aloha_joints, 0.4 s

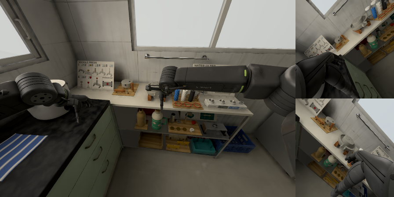R joints 117 22 -109 97 -103 69 -102, 567 -29 227, 0 0 -100, 100 0 0, 81, tips 13 -10 103, 18 89 104, 3 90 105, -11 90 102, -24 88 86. L joints 142 82 -126 127 79 -72 47, 446 318 236, 0 0 -100, -100 0 0, 81, tips 13 10 103, 18 -89 104, 3 -90 105, -11 -90 102, -24 -88 86. Torso joints 619. Base. Camera 139 9 546, 82 7 -57, 8 -100 0
[2.486, 1.428, -2.199, 2.225, 1.376, -1.262, 0.816, 1.00, 0.013, 0.010, 0.103, 0.018, -0.089, 0.104, 0.003, -0.090, 0.105, -0.011, -0.090, 0.102, -0.024, -0.088, 0.086, 2.035, 0.389, -1.895, 1.687, -1.797, 1.207, -1.775, 1.00, 0.013, -0.010, 0.103, 0.018, 0.089, 0.104, 0.003, 0.090, 0.105, -0.011, 0.090, 0.102, -0.024, 0.088, 0.086, 0.619, 0.000, 0.000, 0.000]

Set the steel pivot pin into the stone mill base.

[2.485, 1.427, -2.199, 2.224, 1.376, -1.262, 0.816, 1.00, 0.013, 0.010, 0.103, 0.018, -0.089, 0.104, 0.003, -0.090, 0.105, -0.011, -0.090, 0.102, -0.024, -0.088, 0.086, 2.035, 0.389, -1.895, 1.685, -1.796, 1.207, -1.776, 1.00, 0.013, -0.010, 0.103, 0.018, 0.089, 0.104, 0.003, 0.090, 0.105, -0.011, 0.090, 0.102, -0.024, 0.088, 0.086, 0.619, 0.097, 0.006, 0.025]
